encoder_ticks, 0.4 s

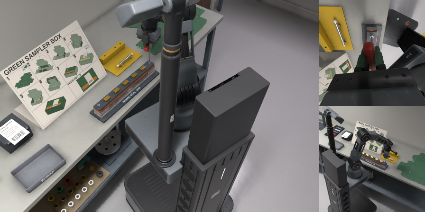R joints 15 11 120 0 50 -135, 418 -96 175, -1 0 -100, -87 -50 1, 17. Torso joints 490. Base. Camera -544 569 1168, 50 -38 -77, -59 -81 2
2218,2169,3415,2046,2613,515,17,490,0,0,2048

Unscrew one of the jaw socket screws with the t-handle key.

2214,2151,3410,2046,2636,542,1,490,0,0,2048
